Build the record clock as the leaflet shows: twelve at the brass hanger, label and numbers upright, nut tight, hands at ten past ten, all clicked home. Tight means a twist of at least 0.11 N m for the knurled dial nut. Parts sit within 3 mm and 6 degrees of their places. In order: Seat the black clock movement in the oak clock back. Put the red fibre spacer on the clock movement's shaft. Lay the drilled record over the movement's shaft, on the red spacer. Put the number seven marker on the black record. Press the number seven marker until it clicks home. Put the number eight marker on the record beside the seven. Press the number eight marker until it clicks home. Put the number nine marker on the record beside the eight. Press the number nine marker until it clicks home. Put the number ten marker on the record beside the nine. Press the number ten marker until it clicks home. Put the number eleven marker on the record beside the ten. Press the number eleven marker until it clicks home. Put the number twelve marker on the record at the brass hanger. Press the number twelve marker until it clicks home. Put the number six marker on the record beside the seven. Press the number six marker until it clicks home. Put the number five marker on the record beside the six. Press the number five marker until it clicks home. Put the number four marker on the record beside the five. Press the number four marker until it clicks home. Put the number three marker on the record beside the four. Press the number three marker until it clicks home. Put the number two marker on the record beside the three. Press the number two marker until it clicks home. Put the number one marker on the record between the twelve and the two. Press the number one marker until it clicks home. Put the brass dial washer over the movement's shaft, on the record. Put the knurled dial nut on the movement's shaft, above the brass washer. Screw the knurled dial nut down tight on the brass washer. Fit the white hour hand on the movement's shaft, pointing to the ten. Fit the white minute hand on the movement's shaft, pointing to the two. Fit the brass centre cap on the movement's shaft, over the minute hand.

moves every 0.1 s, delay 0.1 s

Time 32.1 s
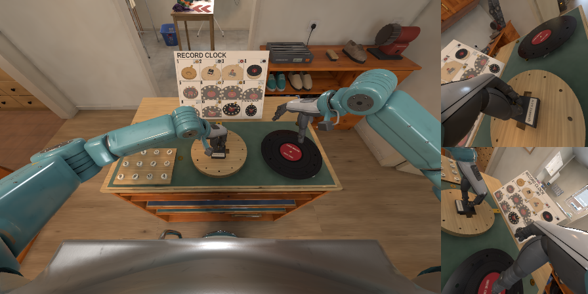C555 R557594336500600500449500586096t515488623i521606624m504606625e619568267 L497620335498600497432497427000t515459624i524445626m506452625e413575292 E500555

L502501498
L502501498
L501503499
L500504500
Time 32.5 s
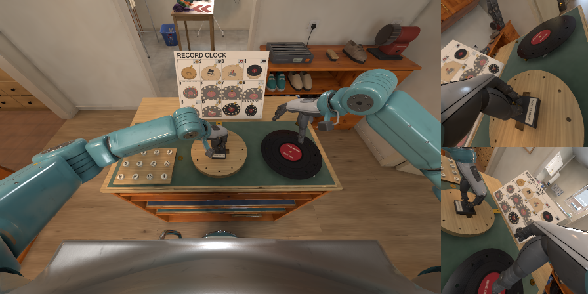C555 R557594336500600500449500586096t515488623i521606624m504606625e619568268 L498621334498600498432497427000t515459624i524445626m506452625e413576292 E500555

L499505500499500498500
L499506501498500497500
L498507501497500497500
L498508501497500498500t501495499i499504499m500502499
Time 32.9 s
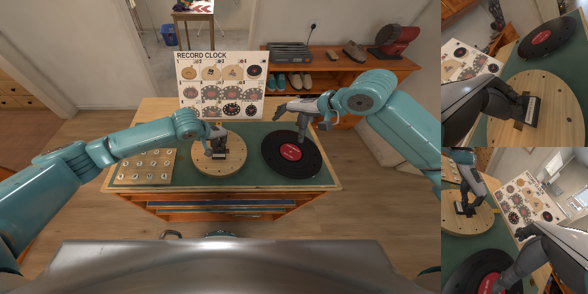C555 R557594336500600500449500586096t515488623i521606624m504606625e619568268 L497622335501600496432498427000t515459624i524445626m507451625e413576291 E500555

L498509500497500498500
L498509500498500498500t501496499i499506498m499503498
L500500500501500501500
L501500500501500502500
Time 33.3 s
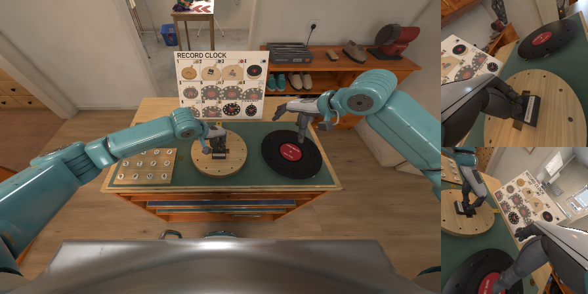C555 R557594336500600500449500586096t515488623i521606624m504606625e619568268 L497623336504600493432497427000t515456624i524444626m506451625e412577291 E500555

L501500500
hold
hold
hold
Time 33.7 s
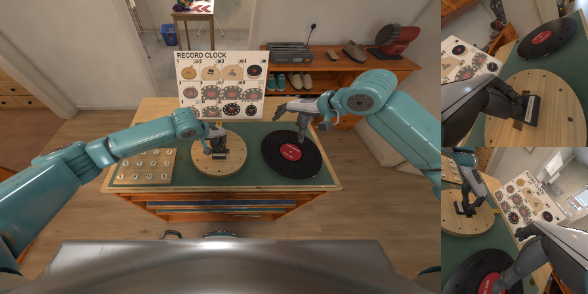C555 R557594336500600500449500586096t515488623i521606624m504606625e619568268 L497623335502600494432497427000t516457624i525445626m506452625e413577291 E500555

L500497500t500498499i499504498
L500495500
L500493500i499504499m500502500
L500492500
L500492501
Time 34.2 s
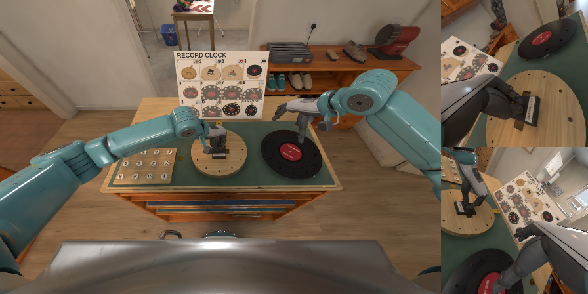C555 R557594336500600500449500586096t515488623i521606624m504606625e619568267 L497622335502600493432497427000t516457624i524446625m506452625e413576291 E500555

L500494501
L500497500
hold
hold
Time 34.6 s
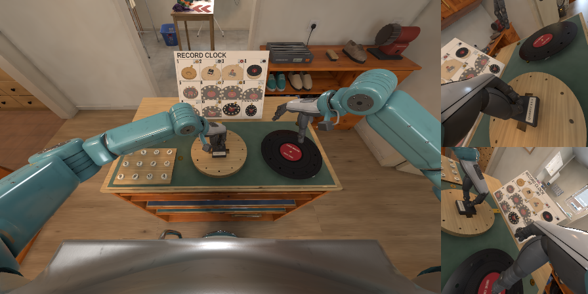C555 R557594336500600500449500586096t515488623i521606624m504606625e619568267 L497619335502600494432497427000t516458624i524447626m506452625e412575291 E500555

hold
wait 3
L500501504499500499500
L500503507499499498500
hold
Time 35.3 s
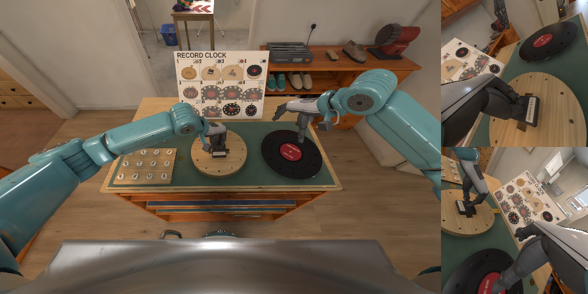C555 R557594336500600500449500586096t515488623i521606624m504606625e619568268 L497619336503600493432497427000t516458624i524447626m506452625e413575292 E500555

hold
L500500500
hold
hold
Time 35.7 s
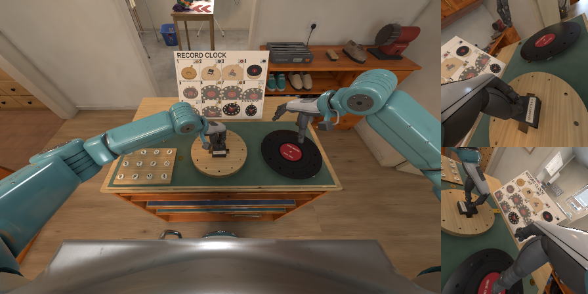C555 R557594336500600500449500586096t515488623i521606624m504606625e619568268 L497620337504600493433497426000t516458624i524447626m506452625e413575291 E500555

hold
hold
L500500499501501500500
L500499498503502501500
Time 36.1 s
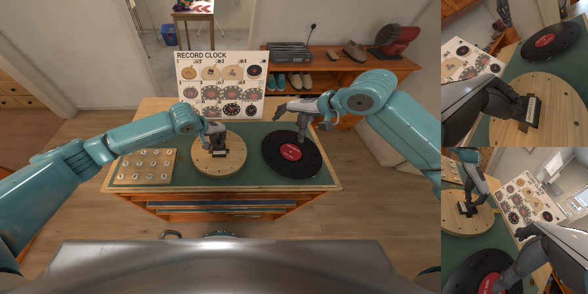C555 R557594336500600500449500586096t515488623i521606624m504606625e619568267 L497620337504600493433497426000t516458624i524447626m506452625e413575291 E500555

L500498496504502502500
L500498494505503503500
L500498494506503503500
L500498495506503502500
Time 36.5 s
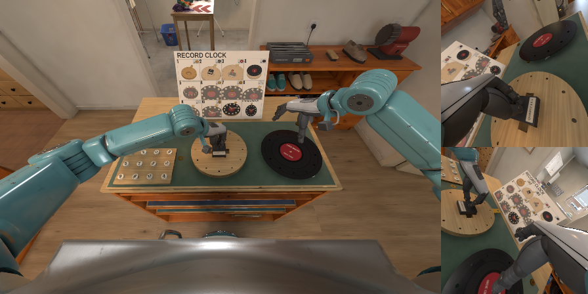C555 R557594336500600500449500586096t515488623i521606624m504606625e619568267 L497619336501600498430500428000t516458624i524447626m506452625e412575291 E500555

L500499496504502501500
L500501498
L500503499
L500503500
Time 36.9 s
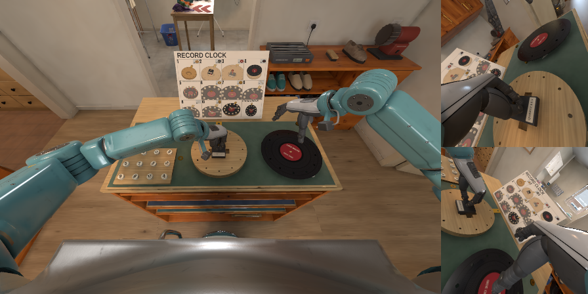C555 R557594336500600500449500586096t515488623i521606624m504606625e619568268 L497619334500600504428503430000t516458624i524447626m506452625e411576290 E500555

L500502500
L501501499
L502501498
L502502498
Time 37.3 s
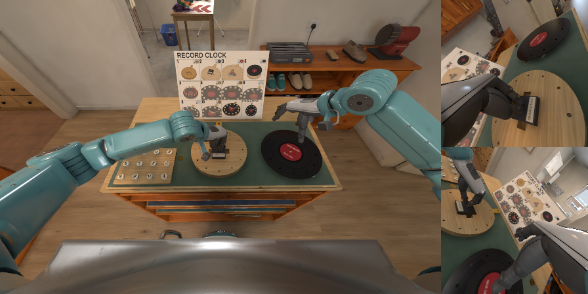C555 R557594336500600500449500586096t515488623i521606624m504606625e619568267 L497620334500600504428502430000t516458624i524447626m506452625e411576290 E500555

L501503499
L500505501499500499500
L499506501498500498500
L498506501498500498500
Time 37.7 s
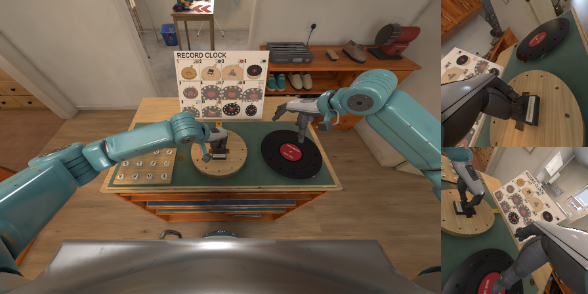C555 R557594336500600500449500586096t515488623i521606624m504606625e619568267 L497621334500600504428503430000t516458624i524447626m506453625e411577290 E500555

L498506501498501497500
L498506502497500497500
L498507501497500498500t499497499
L498508501498500499500m500502499
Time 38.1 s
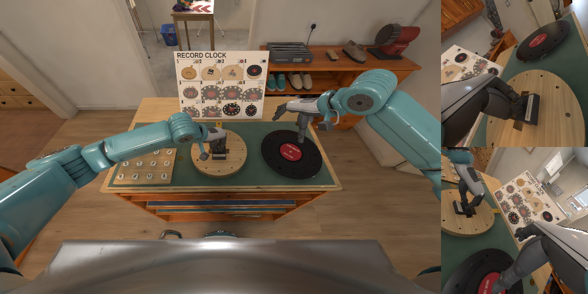C555 R557594336500600500449500586096t515488623i521606624m504606625e619568268 L497623334504600500428503431000t516457624i524447626m506452625e410577289 E500555

L500500500500500501500t499497499
L500500499
L500500500501500501500
Lt499496499
